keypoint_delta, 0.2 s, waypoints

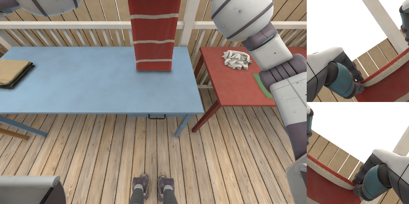R 111 183 783, -13 77 63, -14 -64 75, 0, tips 18 45 153, 30 64 155, 7 66 156. L -109 186 781, 12 77 63, -15 64 -75, 0, tips 22 -44 154, 31 -65 155, 6 -61 155. Base. Head 0 58. Camera 1504, 0 85 53, 100 0 0

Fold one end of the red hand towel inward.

R500507475500499501501499501t508537483i499473487m500485492 L499506475t504462483i497525488m501512493 B500500500 E500500
